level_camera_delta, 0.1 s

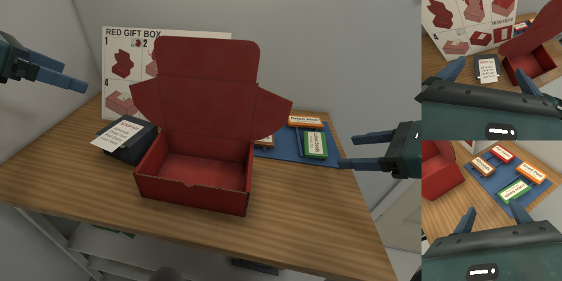R 303 299 319, -50 63 59, 67 -14 73, 74. L -276 156 380, 51 64 57, 72 4 -70, 110. Base. Camera 407, 0 64 77, 100 0 0

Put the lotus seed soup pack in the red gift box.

R510536514493525504500 L500500500
